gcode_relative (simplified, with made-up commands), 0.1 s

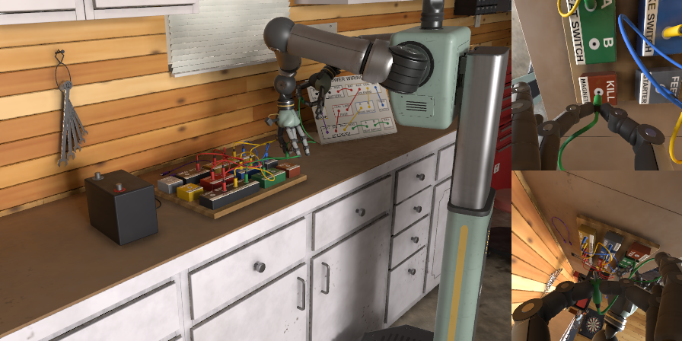R 554 -193 236, 38 66 -64, -90 9 -44, 5, tips 0 -13 127, 23 78 145, 0 10 129, -23 80 144. L 505 39 117, -6 2 -100, 92 -40 -6, 5, tips 0 13 144, 23 -87 141, 0 -10 146, -23 -78 145. Base. Camera -264 1609 658, 47 -82 -33, -87 -49 -2

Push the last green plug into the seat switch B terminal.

T1 G91 G1 X0.0 Y0.0 Z0.0 A0.0 B0.0 C0.0 S0.0
T2 G91 G1 X0.1 Y0.2 Z-1.9 A0.1 B-0.4 C0.0 S0.0
